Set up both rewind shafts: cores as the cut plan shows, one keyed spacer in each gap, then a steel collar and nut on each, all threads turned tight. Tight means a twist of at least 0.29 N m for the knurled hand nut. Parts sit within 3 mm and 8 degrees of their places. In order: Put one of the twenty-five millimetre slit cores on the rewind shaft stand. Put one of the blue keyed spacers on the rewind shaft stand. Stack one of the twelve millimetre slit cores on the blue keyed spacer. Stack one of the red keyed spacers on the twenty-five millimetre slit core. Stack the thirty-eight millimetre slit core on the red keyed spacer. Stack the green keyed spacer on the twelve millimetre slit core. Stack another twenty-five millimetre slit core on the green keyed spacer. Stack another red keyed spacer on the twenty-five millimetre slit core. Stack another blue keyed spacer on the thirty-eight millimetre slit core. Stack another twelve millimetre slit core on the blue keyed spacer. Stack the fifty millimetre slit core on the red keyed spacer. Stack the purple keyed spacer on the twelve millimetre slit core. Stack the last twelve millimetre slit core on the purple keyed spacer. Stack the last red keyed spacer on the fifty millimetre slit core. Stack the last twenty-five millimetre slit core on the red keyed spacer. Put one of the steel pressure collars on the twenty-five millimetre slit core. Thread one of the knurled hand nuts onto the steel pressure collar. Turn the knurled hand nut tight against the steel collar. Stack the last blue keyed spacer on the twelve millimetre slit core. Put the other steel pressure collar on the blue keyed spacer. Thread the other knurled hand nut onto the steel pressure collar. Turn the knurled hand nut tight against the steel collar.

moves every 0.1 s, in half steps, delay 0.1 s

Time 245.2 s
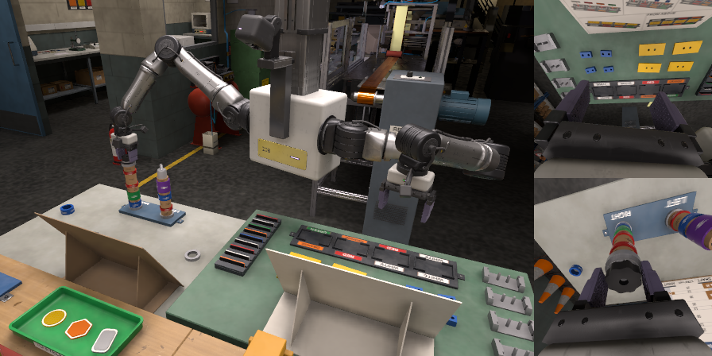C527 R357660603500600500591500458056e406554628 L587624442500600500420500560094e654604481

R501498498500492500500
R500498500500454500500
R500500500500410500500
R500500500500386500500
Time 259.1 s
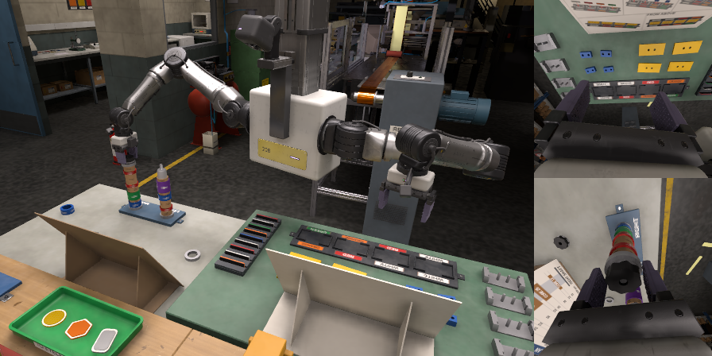C527 R357661602500600500531500595057e408567645 L587624442500600500420500560094e654604481

R500500500500380500500
R500500500500380500500
R500502500500380500500
R500500500500380500500
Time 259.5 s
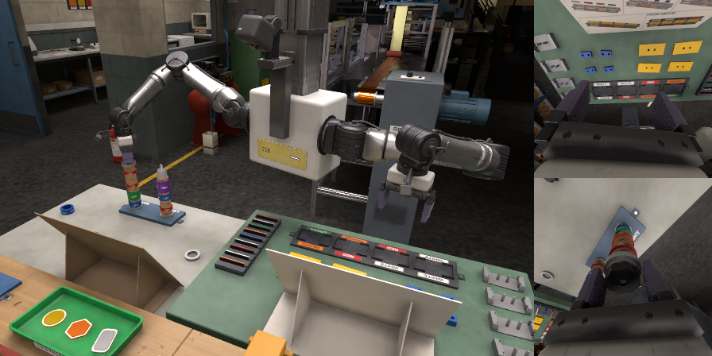C527 R357661602500600499449501586057e409572649 L587624442500600500420500560094e654604481

R500500500502382501500
R500500500500382500500
R500500500500380500500
R500500500500380500500
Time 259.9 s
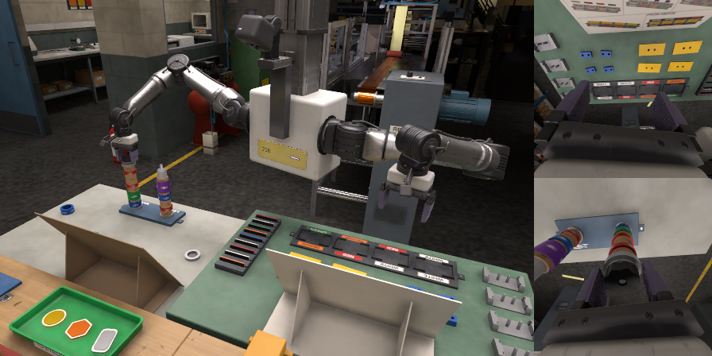C527 R357661602500600500402500519057e409575651 L587624442500600500420500560094e654604481

R500500500500380500500
R500500500500380500500
R499500502500382500500
R500500500500382500500
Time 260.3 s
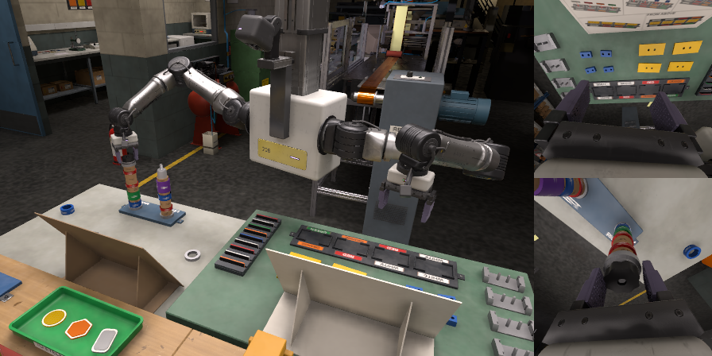C527 R357661602500600500421500439057e410578653 L587624442500600500420500560094e654604481

R500500500500382500500
R500500500500380500500
R500500500500380500500
R500500500500388500477
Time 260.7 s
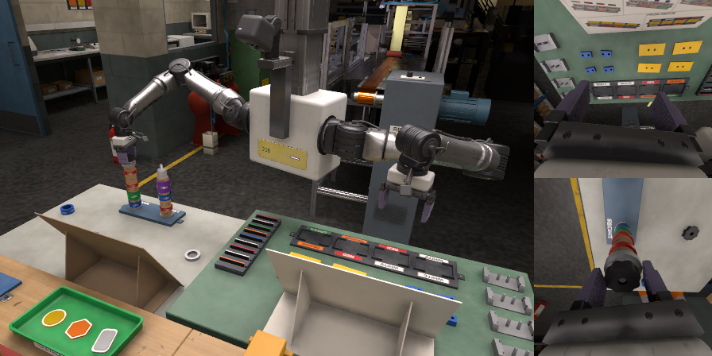C527 R357661602500600500493500400057e410580654 L587624442500600500420500560094e654604481

R500500500502428501500
R500500500500470500500
hold
R500500500500500500500
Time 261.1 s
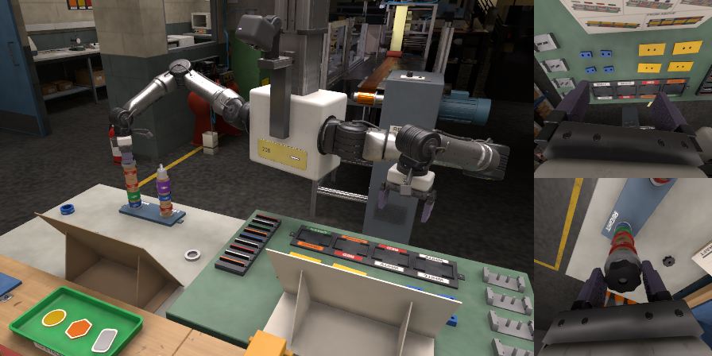C527 R357661602500600500535500406051e410581654 L587624442500600500420500560094e654604481

hold
hold
hold
R500500500500548500500
R500500500500594500500e500498500
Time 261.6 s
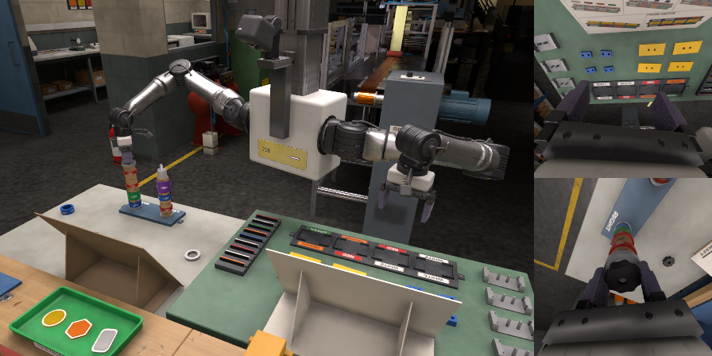C527 R357661602500600500533500406047e410581654 L587624442500600500420500560094e654604481

R500500500500618500500
R500500500500620500500
R500500500500620500500
R500500500500620500500
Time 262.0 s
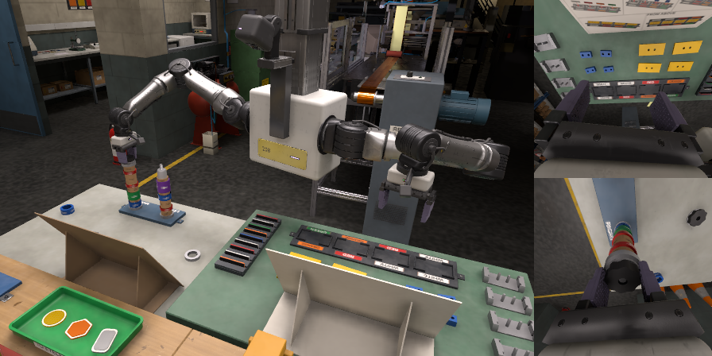C527 R357661603500600500453500412047e410580654 L587624442500600500420500560094e654604481

R500500500500620500500
R500500497500620500500
R500500497500620500500
R498500499500620500500
